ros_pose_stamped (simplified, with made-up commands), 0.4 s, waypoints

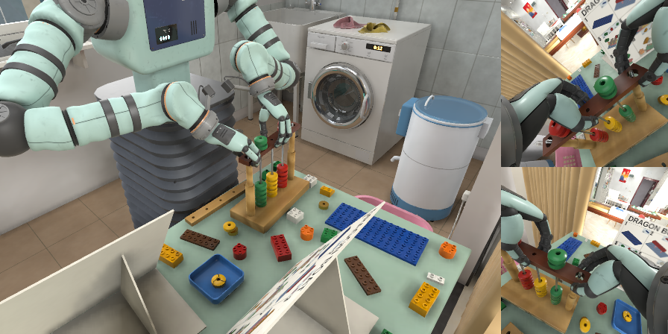R 402 -101 918, -2 50 -86, 100 4 0, 25, tips 13 21 104, 20 58 105, 6 58 105. L 397 -3 919, -2 -13 -99, -100 -5 3, 24, tips 13 -20 104, 20 -57 105, 6 -57 105. Base. Camera 832 -581 1320, -55 63 -55, 76 65 -3
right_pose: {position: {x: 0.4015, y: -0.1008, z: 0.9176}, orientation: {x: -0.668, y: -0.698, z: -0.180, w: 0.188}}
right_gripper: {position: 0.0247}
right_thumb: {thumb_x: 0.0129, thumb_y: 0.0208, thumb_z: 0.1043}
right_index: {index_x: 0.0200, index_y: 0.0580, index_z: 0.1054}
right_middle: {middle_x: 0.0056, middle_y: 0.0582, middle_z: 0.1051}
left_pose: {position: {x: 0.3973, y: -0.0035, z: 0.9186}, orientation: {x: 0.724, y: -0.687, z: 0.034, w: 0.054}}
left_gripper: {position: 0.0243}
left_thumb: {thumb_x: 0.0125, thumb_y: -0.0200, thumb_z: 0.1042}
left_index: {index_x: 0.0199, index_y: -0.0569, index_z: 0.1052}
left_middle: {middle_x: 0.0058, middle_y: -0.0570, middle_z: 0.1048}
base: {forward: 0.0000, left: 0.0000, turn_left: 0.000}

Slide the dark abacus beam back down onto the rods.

right_pose: {position: {x: 0.4018, y: -0.1007, z: 0.9161}, orientation: {x: -0.668, y: -0.698, z: -0.180, w: 0.188}}
right_gripper: {position: 0.0097}
right_thumb: {thumb_x: 0.0149, thumb_y: 0.0448, thumb_z: 0.0963}
right_index: {index_x: 0.0180, index_y: 0.0440, index_z: 0.1014}
right_middle: {middle_x: 0.0046, middle_y: 0.0452, middle_z: 0.1001}
left_pose: {position: {x: 0.3977, y: -0.0035, z: 0.9171}, orientation: {x: 0.724, y: -0.686, z: 0.034, w: 0.054}}
left_gripper: {position: 0.0094}
left_thumb: {thumb_x: 0.0157, thumb_y: -0.0446, thumb_z: 0.0962}
left_index: {index_x: 0.0186, index_y: -0.0434, index_z: 0.1007}
left_middle: {middle_x: 0.0044, middle_y: -0.0459, middle_z: 0.1008}
base: {forward: 0.0001, left: 0.0001, turn_left: 0.000}
